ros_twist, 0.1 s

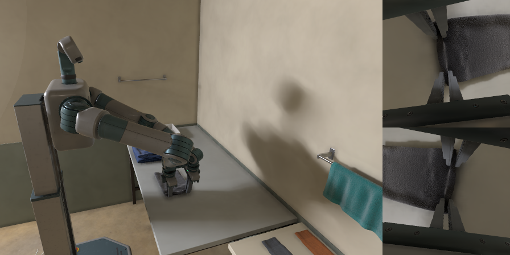R 497 -125 18, 7 26 -96, 1 -97 -26, 11. L 610 -126 17, -6 23 -97, 2 97 23, 12. Base. Camera 134 -1294 900, 36 86 -36, 92 -38 2

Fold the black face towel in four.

right_twist: {linear: {x: -0.005, y: 0.003, z: 0.000}, angular: {x: 0.00, y: 0.00, z: 0.00}}
right_gripper: {position: 0.005}
left_twist: {linear: {x: 0.000, y: 0.000, z: 0.000}, angular: {x: 0.00, y: 0.00, z: 0.00}}
left_gripper: {position: 0.006}
cmd_vel: {linear: {x: 0.000, y: 0.000}, angular: {z: 0.00}}
